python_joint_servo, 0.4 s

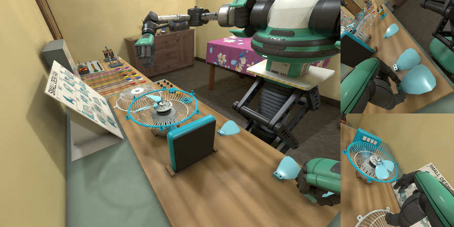R joints 89 80 -79 99 122 -51 -43, 524 -303 1033, 16 20 -97, 61 75 26, 56, tips 16 11 125, 24 82 126, 6 82 125, -10 41 66, -21 39 60. L joints 78 78 -89 90 127 -69 -90, 423 349 864, -1 -3 -100, -2 100 -3, 9, tips 15 -28 124, 15 -60 126, 6 -44 70, -10 -40 61, -21 -39 55. Torso joints 260. Base. Camera 773 372 1246, -36 -74 -57, -87 48 -9
right.servo_j([1.547, 1.399, -1.380, 1.720, 2.126, -0.898, -0.752])
right.gripper.move(0.056)
right.move_thumb(0.016, 0.011, 0.125)
right.move_index(0.024, 0.082, 0.126)
right.move_middle(0.006, 0.082, 0.125)
right.move_ring(-0.010, 0.041, 0.066)
right.move_little(-0.021, 0.039, 0.060)
left.servo_j([1.361, 1.364, -1.552, 1.579, 2.216, -1.202, -1.570])
left.gripper.move(0.009)
left.move_thumb(0.015, -0.028, 0.124)
left.move_index(0.015, -0.060, 0.126)
left.move_middle(0.006, -0.044, 0.070)
left.move_ring(-0.010, -0.040, 0.061)
left.move_little(-0.021, -0.039, 0.055)
torso.move(0.260)
base.move(0.000, 0.000, 0.000)

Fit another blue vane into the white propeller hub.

right.servo_j([1.546, 1.398, -1.380, 1.718, 2.127, -0.899, -0.753])
right.move_index(0.024, 0.081, 0.126)
left.servo_j([1.482, 1.389, -1.424, 1.719, 2.171, -1.284, -1.253])
left.gripper.move(0.000)
left.move_thumb(0.016, -0.042, 0.121)
left.move_index(0.017, -0.048, 0.121)
left.move_middle(0.006, -0.044, 0.066)
left.move_ring(-0.010, -0.040, 0.058)
left.move_little(-0.021, -0.040, 0.053)
